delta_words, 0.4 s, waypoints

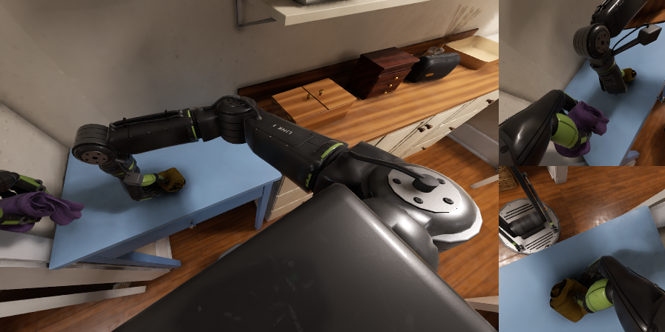R -273 478 237, 38 80 47, -49 61 -63, 9, tips 15 33 124, 21 58 126, 4 57 125, -13 54 122, -29 55 110. L -427 331 114, 0 100 0, -2 0 -100, 15, tips 15 -28 124, 21 -58 126, 4 -59 125, -12 -53 122, -28 -54 109. Base. Camera 641, 0 84 55, 100 0 0

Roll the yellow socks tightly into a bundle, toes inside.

R left 5 up 15 near 5 tipnear 6 tipleft 5 open 20t500491500i500511500m500511500r501515499l502516499 L right 1 close 3t500498500i500501500m500501500r500501500l500499500 B501500500
